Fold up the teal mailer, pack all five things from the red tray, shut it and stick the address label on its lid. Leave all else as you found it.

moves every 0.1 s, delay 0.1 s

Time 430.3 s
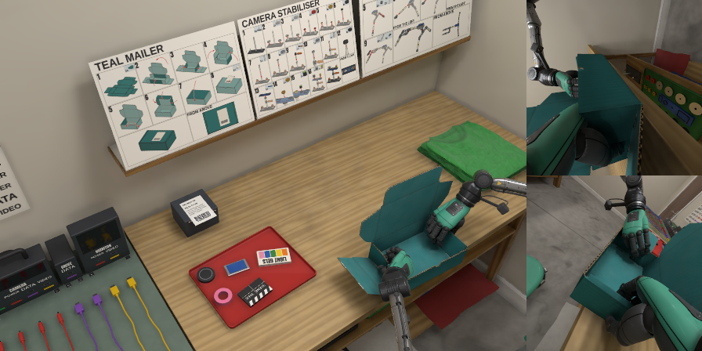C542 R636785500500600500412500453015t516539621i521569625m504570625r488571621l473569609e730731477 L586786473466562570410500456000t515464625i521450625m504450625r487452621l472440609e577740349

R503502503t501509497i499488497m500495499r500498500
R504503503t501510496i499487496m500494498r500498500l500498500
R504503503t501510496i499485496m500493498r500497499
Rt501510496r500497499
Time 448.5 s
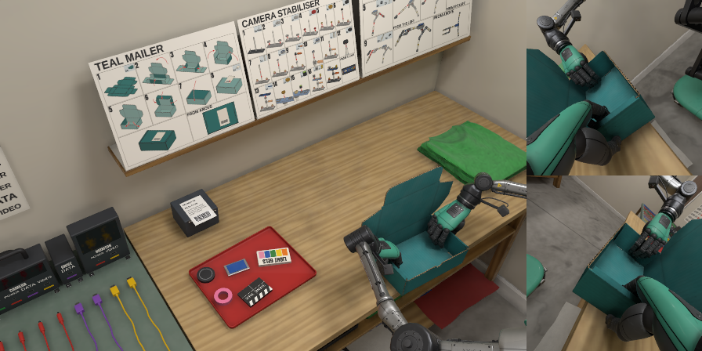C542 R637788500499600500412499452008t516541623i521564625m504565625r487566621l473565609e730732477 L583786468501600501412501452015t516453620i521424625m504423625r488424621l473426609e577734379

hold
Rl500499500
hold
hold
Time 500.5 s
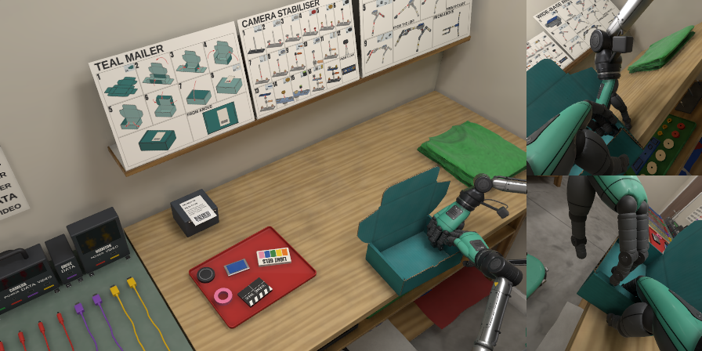C542 R636788498500600500412500452010t514544624i521568625m504570625r488567622l473568609e731727480 L640775476493592538517539409050t515483624i521414625m504423625r487423622l473420610e608761362

L499506500
L499508500i499508500
L499509500i500508500
L499510500
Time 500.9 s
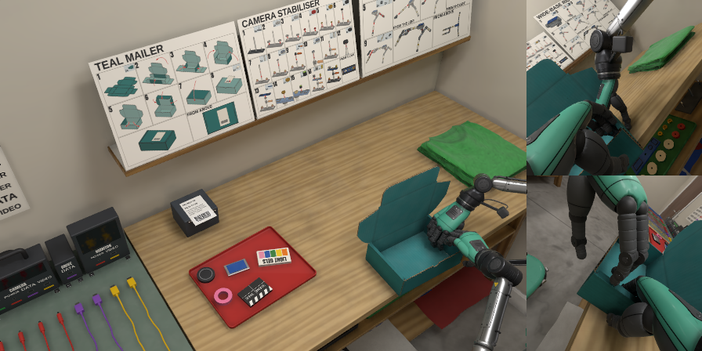C542 R636788498500600500412500452010t514544624i521568625m504570625r488567622l473568609e731727480 L640775476493592539517539410050t515483624i520414625m504423625r487423622l473420610e608761362

Li500509500
hold
hold
Li500510500
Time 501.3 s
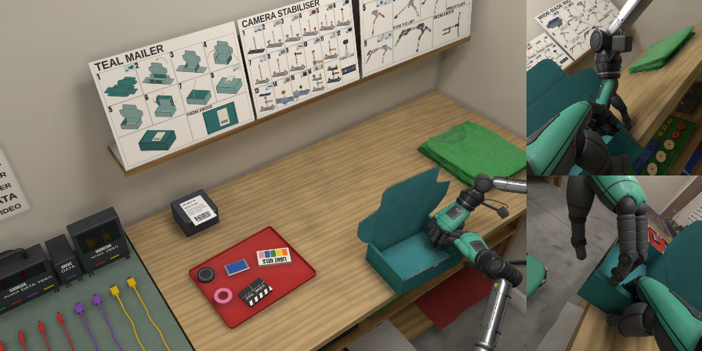C542 R636788498500600500412500452010t514544624i521568625m504570625r488567622l473568609e731727480 L640775476493592539517540410050t515483624i521414625m504423625r487423622l473420610e608761362

L499510500
L499511500i501511501
L499512500
Li501512501
Rr500499499 L499513500
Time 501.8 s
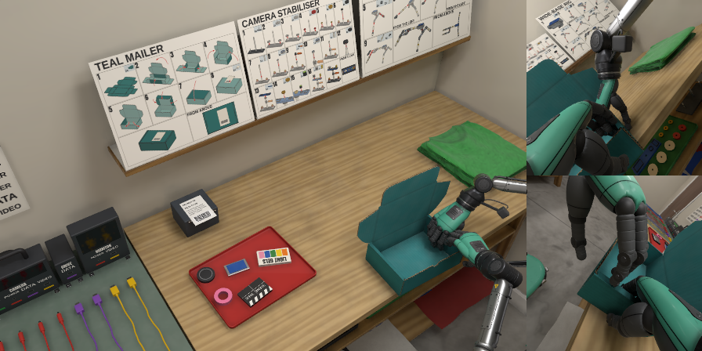C542 R636788498500600500412500452010t514544624i521568625m504570625r488567622l473568609e731727480 L640775476493591540517541410050t515483624i521414626m504423625r487423622l473420610e608761362

Li500513500
hold
Li500514499
hold
Li500515499
Rr500500501 L499509500
L499503500i500515499
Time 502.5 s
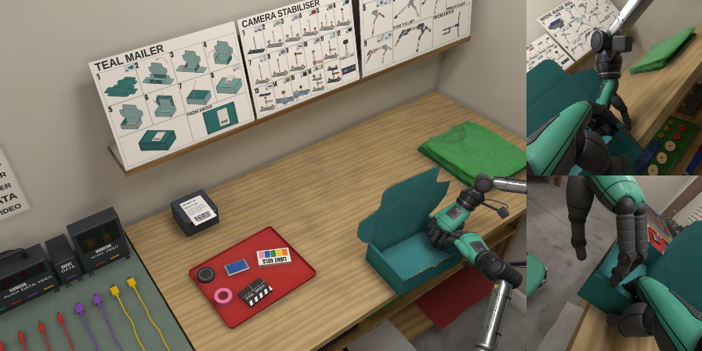C542 R636788498500600500412500452010t514544624i521568625m504570625r488567621l473568609e731727480 L640775476493591541517541410050t515483624i521414625m504423625r487423622l473420610e608761361

L499496500i500516499e496497508
Rr500498499 L500489500
L500488500
L500492500i500496501
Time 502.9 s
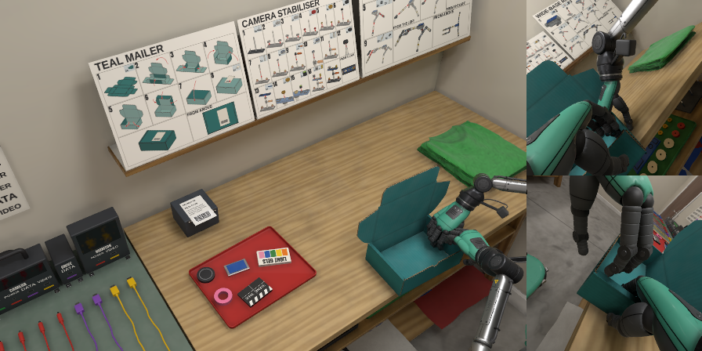C542 R636788499500600500412500452009t515545624i521568625m504570625r488567622l473568609e731727480 L640772476493593537517538409042t515483624i521429624m504423625r487423622l473420610e607761364

Rr500499500 Li500491501
hold
Li500496500
Rt501505498i500498499m500499499r500498499 L500495501t500505500i500494500m500495500r500495500l500495500
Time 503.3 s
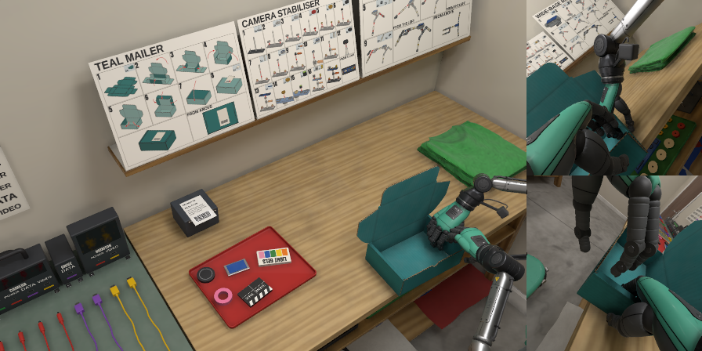C542 R636788498500600500412500452009t515545624i521568625m504570625r487567622l473568609e731727480 L640771476493593537517537409046t515483624i521421625m504423625r487423622l473420610e607760365

R500499500t501509497i500496499m500498499 L501487501t500511500i500489500m500489500r500489500l500490499
Rt501509497i500496499 L501482502t500514500i500487500m500487500r500486500l500490499
R500498500 L500480502500499500500i500493500r500490500
Ri500495499 L488481497499501500500
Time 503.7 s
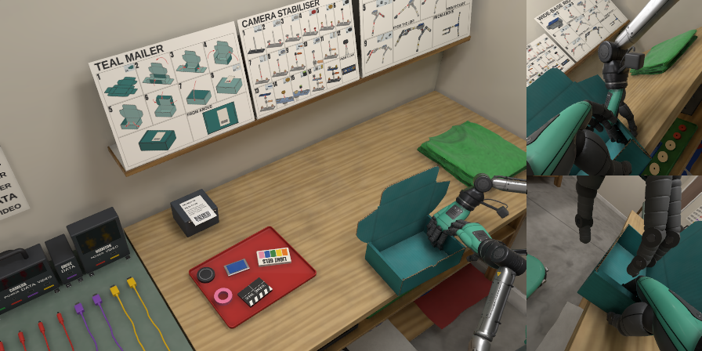C542 R636788498500600500412500452006t515547623i521567625m504569624r487567622l473568609e731727480 L640766477493593537517537409069t515494625i521410626m504412625r487411622l472410609e607760367

R499499501500499500500 L467484486497505500500l500498499
R498499502500498500500 L451486478495508500500
R497499502500498500500 L446486475495509499500e453476472
R498500502500498500500 L446487476495509499500
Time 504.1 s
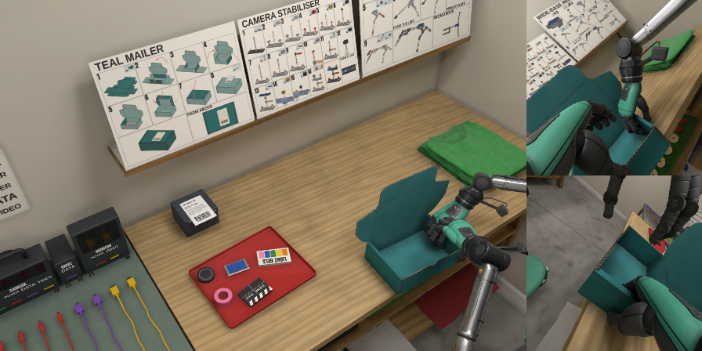C542 R636787499500600500413500451006t515547623i521567625m504568624r487567622l473568609e730727480 L625759470496595532510533406074t515498624i521409626m504409625r487408622l472408608e597756363

R499500502500498500500 L446487476494508499500l500501501
R499500503500498500500 L446489478494507500500
R499500503500498500500 L445492480495504500500l500501500
R499500502500498500500 L443496481496502499500l500499500
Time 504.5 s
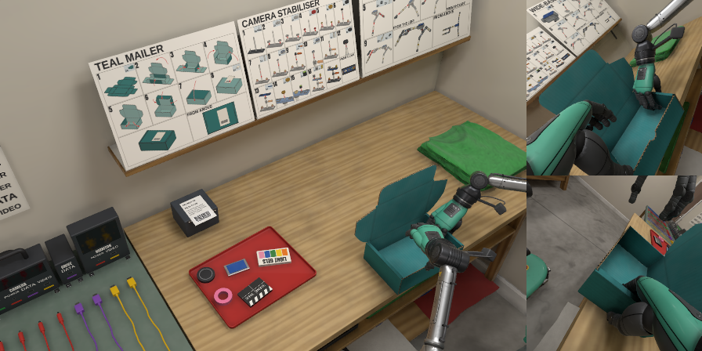C542 R635788500500600499415500448006t515547623i521567625m504568624r487567622l473568609e728727480 L602754460500597525499525403074t515498624i521409626m504409625r487408622l472408608e580743350

R499499502500498500500 L443499482496501499500
R499499502500498500500 L443500483495500500500l500500501
R498500502501498500500 L443499483495500500500l501500500
R498500502500498500500t500507497 L443499483496500500500l500501500
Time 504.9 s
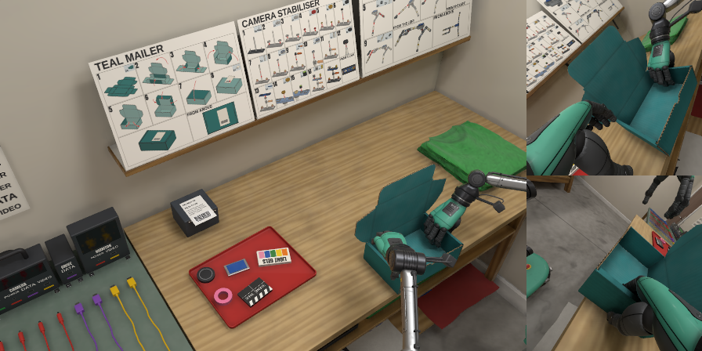C542 R635788501500600500416500445006t515547623i521567625m504568624r487567621l473568609e726727480 L577753452501598519498519402074t515498624i521409626m504409625r487408622l472407608e572731338

R499500502500498500500 L443500483496500500500l500499500
R500499502 L456500487496500501500
R500500501 L479499494
hold
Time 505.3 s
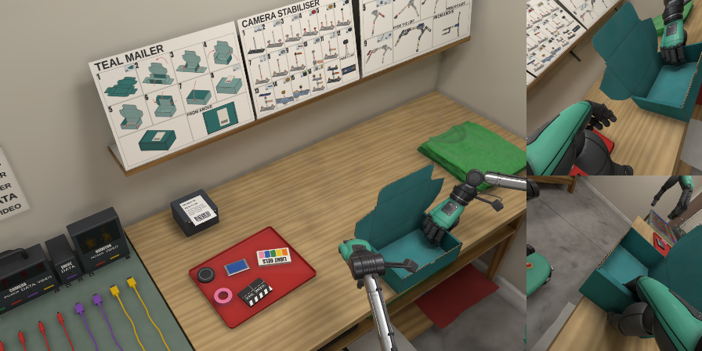C542 R634787502500600500417500444006t515547623i521567625m504568624r487566621l473568609e725727480 L556753446500599514498514401074t515498624i521409626m504409625r487408622l473408608e569724334

L502500500500499500500
hold
hold
L500500499
R500499500
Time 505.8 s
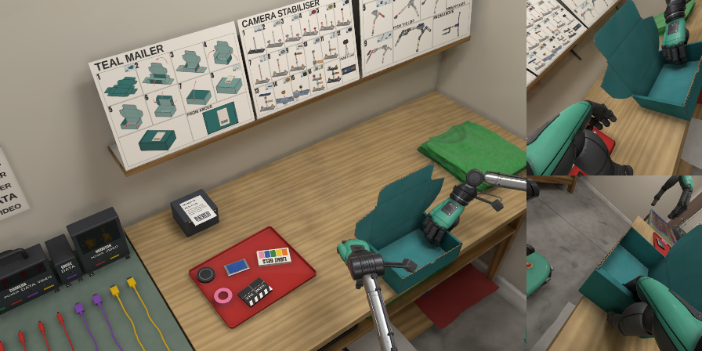C542 R634788502500600500417500444006t515547623i521567625m504568624r487566621l473568609e724727480 L556753446500599514498514401074t515498624i521409626m504409625r487408622l473407608e569724334

hold
hold
hold
B501503499
B506511495
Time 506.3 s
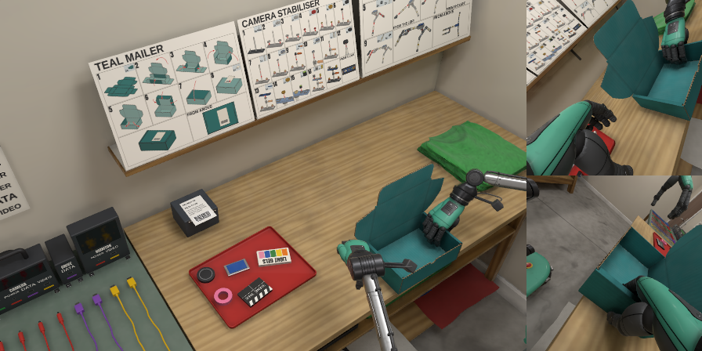C542 R634788502500600500417500444006t515547623i521567625m504568624r487566621l473568609e724727480 L556753446500599514498514401074t515498624i521409626m504409625r487408622l473407608e569724334

B512522489
B519533483
B525543479
R496500500 B529549476
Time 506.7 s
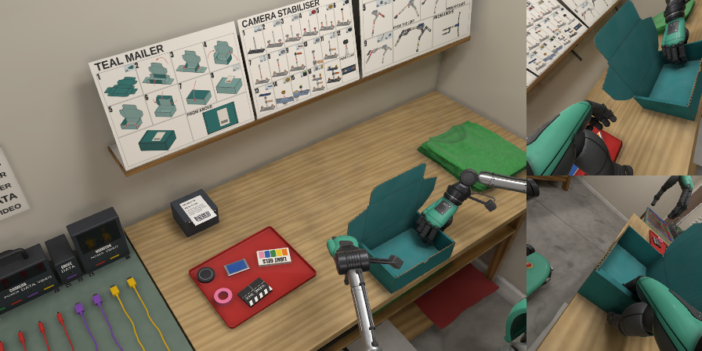C542 R627787503500600500415500447006t515547623i521567625m504568624r487567621l473568609e718727478 L547753450500599514495514401074t515498624i521409626m504409625r487408622l473407608e558724337

B530552474
B531553474
B530551474
Rt500507497 B527546477
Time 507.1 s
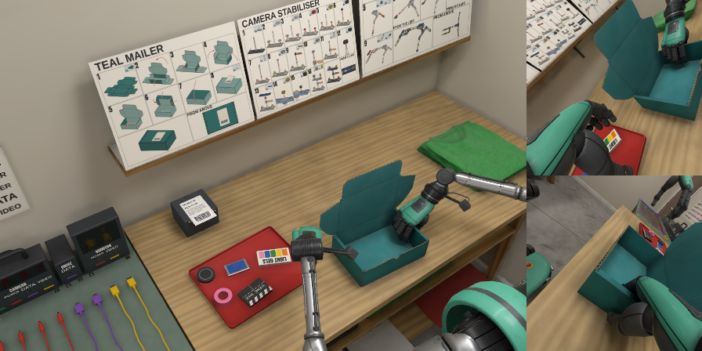C542 R610787506500600500412500453006t515547623i521567625m504568624r487567621l473568609e699727474 L526753459502599514487514402074t515498624i521409626m504409625r487408622l473407608e529724345

B523539481
B517530485
B510519490
hold
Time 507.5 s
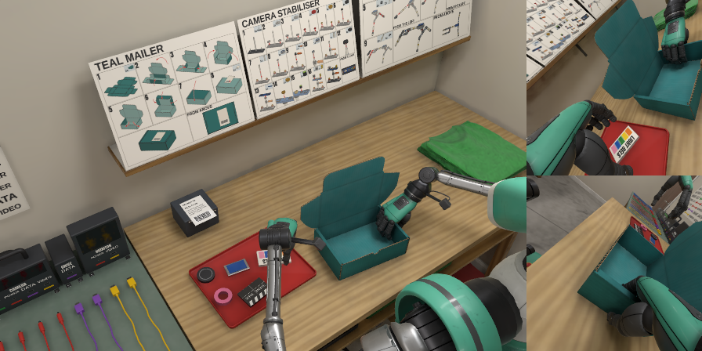C542 R598788509501600500409501458006t515546623i521567625m504568624r487567621l473568609e685727472 L512754466503599513482514403074t515498624i521409626m504409625r487408622l473407608e508724353

hold
hold
hold
hold
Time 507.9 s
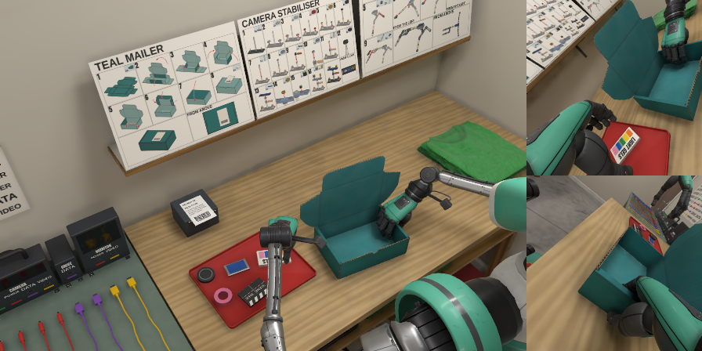C542 R599787509500600500409500459006t515547623i521567625m504568624r487567621l473568609e684727472 L513753466502599513481514403074t515498624i521409626m504409625r487408622l473407608e506724354

hold
hold
hold
hold
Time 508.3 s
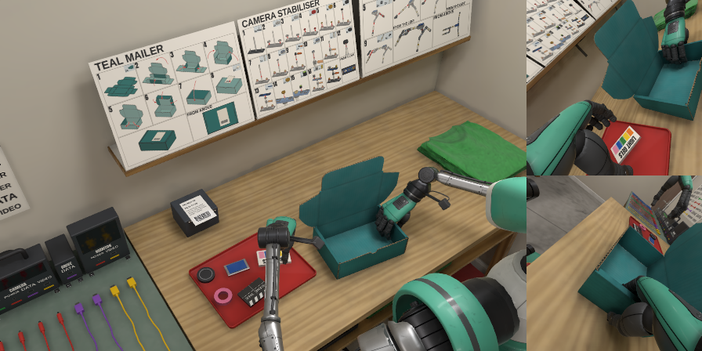C542 R599787509500600500409500459006t515547623i521567625m504568624r487567621l473568609e684727472 L512753466503599513482514403074t515498624i521409626m504409625r487408622l473407608e506724354

hold
R499500500t500504498i500497499r500499500 Lt500499500
R498499499t500501500i500499500r500499500
Rt500499500i500501500m500501500r500501500l500501500
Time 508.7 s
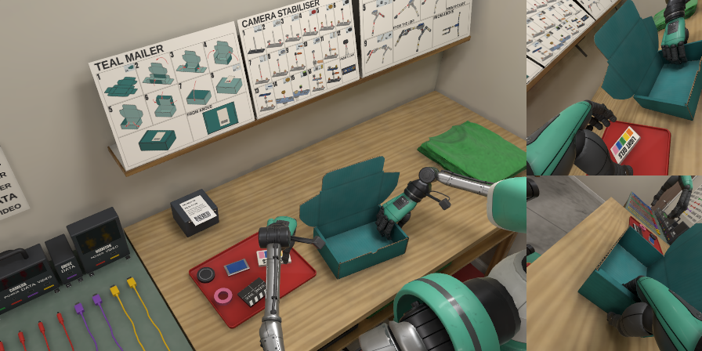C542 R599788509500600500409500459007t515546623i521567625m504568624r487567622l473568609e684727472 L512753466503599513482514403074t515498624i521409626m504409625r487408622l473407608e506724354

R498499499t500499500i500502500m500502500r500502500l500502500
R498499499t500498500i500502500m500503500r500503500l500503500
R498499499t500498500i500503500m500503500r500503500l500503500
R498499499t500490500i500507500m500507500r500507500l500507500
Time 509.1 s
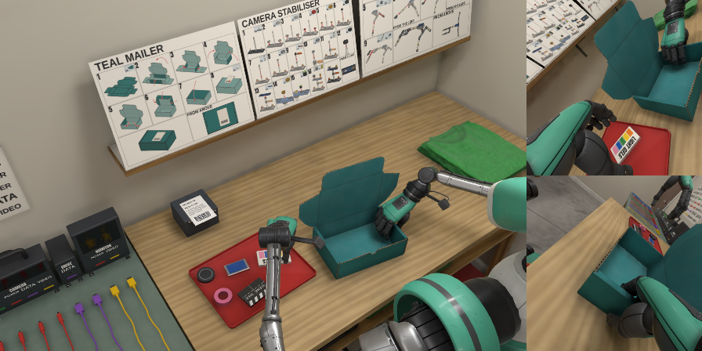C542 R598787508500600500409500459011t515544623i521569625m504571624r487569622l473570609e683727472 L512753466503599513482514403073t515497624i521409626m504409625r487408622l473407608e506724354

R498495499t500481501i500507500m500508501 L500500501
R499477499t500482501i500504500m500505501r500504500l500504500 L498503504499498500500
R501457500500501500500t500487501i500500501m500501501r500499500l500499500 L496506508498496500500
R504449501500505500500i500497500m500497500r500497500 L496508510498495500500
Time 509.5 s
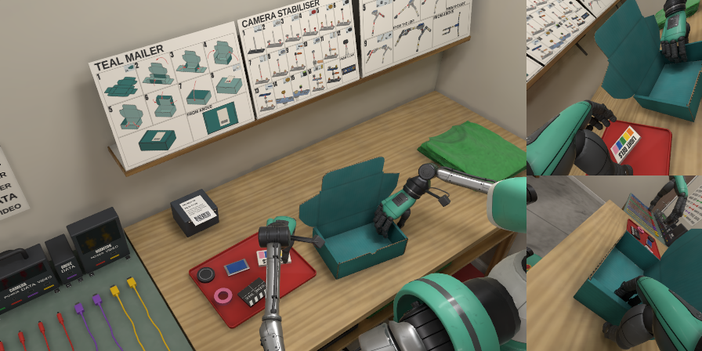C542 R597781508500600500409500459035t515527624i521576625m504578625r487575622l473576609e684726472 L512754467502599512484513402073t515497624i521409626m504409625r487408622l473407608e506724355

R508452501499510501500i500496500m500496500r500497500 L496508511498495500500
R513463501498516501500i500496500m500496500 L495507511498495500500
R517474502498521502500m500496500e532488495 L496508510498495501500
R519483502499523502500m500497500 L496508510499495501500
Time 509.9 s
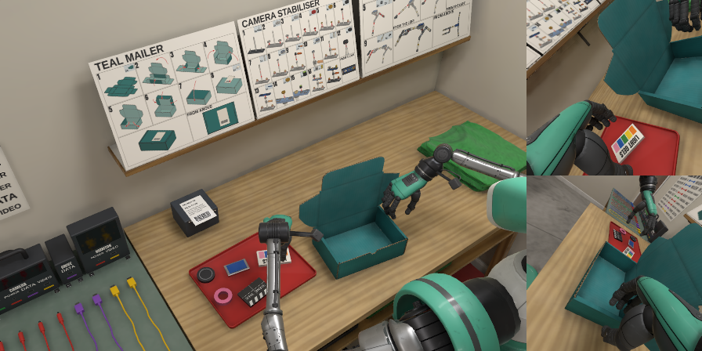C542 R601762508499600499403499476035t515523625i521572625m504574625r487572622l473574609e693720473 L510758472502600509491509401073t515497624i521409626m504409625r487408622l473407608e507727361

R519487502499523502500 L496508510499495500500
R518489501498523502500 L495508511498495500500
R518490501498523502500 L495508511498495500500
R518491502499523502500 L496508510498495501500
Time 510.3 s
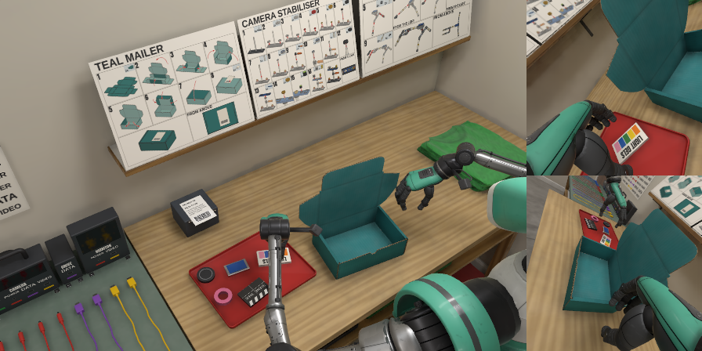C542 R609756509495600498401495511033t515523625i521571626m504571625r487572622l473574609e706715469 L508762477501600506498507400073t515497624i521409626m504409625r487408622l473407608e509730366

R519492502499523502500 L496508510498495501500
R519491502498523502500 L495507510498495500500
R518491502498523502500 L496507511498496500500
R518491501499523502500 L496508511498496501500
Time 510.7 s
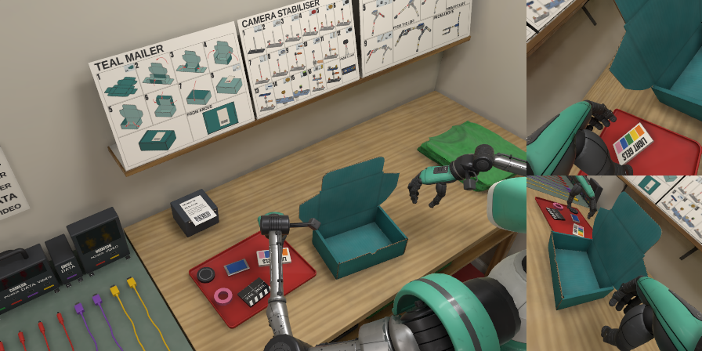C542 R617753510492600499411493544033t515523625i521571626m504571625r487572622l473574609e717711463 L506765481501600503506503400073t515497624i521409626m504409625r487408622l473407608e510732372

R518491502499524502500 L495508511499495501500
R518491502499524502500 L495508510499495500500
R517492501498522502500 L496507509498495500500
R511494501499513501500 L498505506
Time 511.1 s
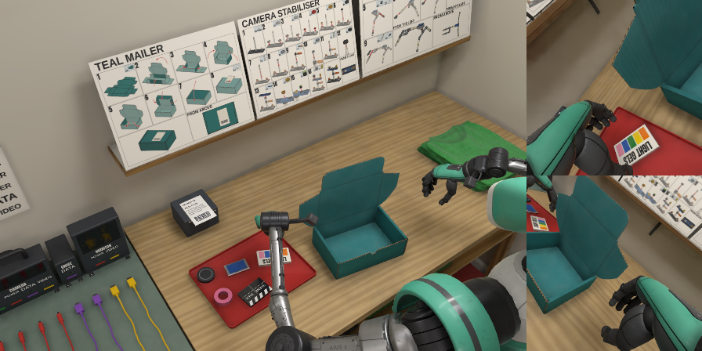C542 R625749511488599501432491573033t515523625i521571626m504571625r487572622l473574609e724707458 L504769485500600501512500401073t515497624i521409626m504409625r487408622l473407608e512733377

hold
hold
hold
L499514500
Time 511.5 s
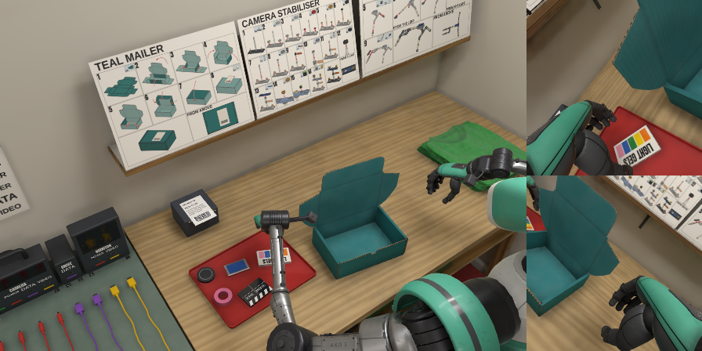C542 R627748511488599502437491577033t515523625i521571626m504571625r487572622l473574609e726706457 L503770487500600500514500401073t515497624i521409626m504409625r487408622l473407608e513733380

L499529500
L500536500
L500534500
L500525500
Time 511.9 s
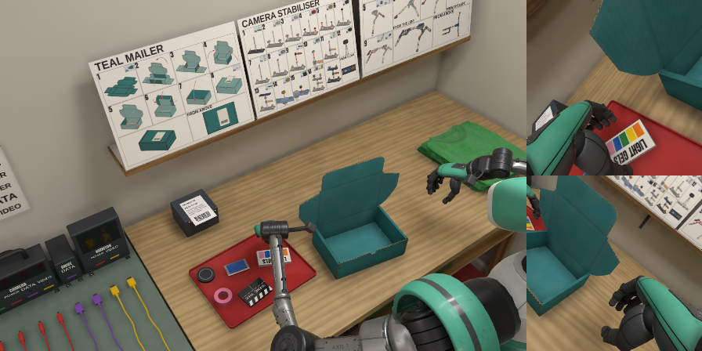C542 R627748511488599502437491577033t515523625i521571626m504571625r487572622l473574609e726706457 L503782487500600499514499401073t515497624i521409626m504409625r487408622l473407608e515736379

L500515500
L500510500
L501509500
L500506500
